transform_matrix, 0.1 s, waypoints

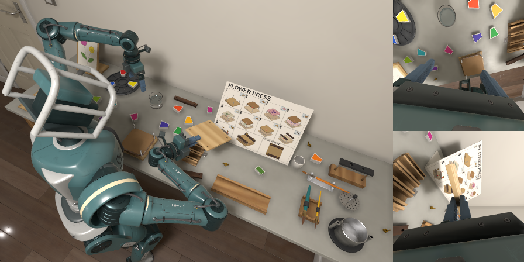R 459 -84 191, 97 5 -23, 23 7 97, 8. L 372 284 289, 0 0 -100, 0 -100 0, 110. Base. Camera 62 -576 1046, 39 49 -78, 82 -58 4
right matrix: -0.065 0.226 0.972 0.459 0.996 0.068 0.051 -0.084 -0.055 0.972 -0.229 0.191; gripper: 0.008
left matrix: 1.000 0.001 0.000 0.372 0.001 -1.000 -0.001 0.284 0.000 0.001 -1.000 0.289; gripper: 0.110
base: 0.000 0.000 0.000

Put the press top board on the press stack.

right matrix: 0.003 0.004 1.000 0.440 1.000 0.003 -0.003 -0.099 -0.003 1.000 -0.004 0.158; gripper: 0.000
left matrix: 1.000 0.001 0.001 0.372 0.001 -1.000 0.000 0.284 0.001 0.000 -1.000 0.289
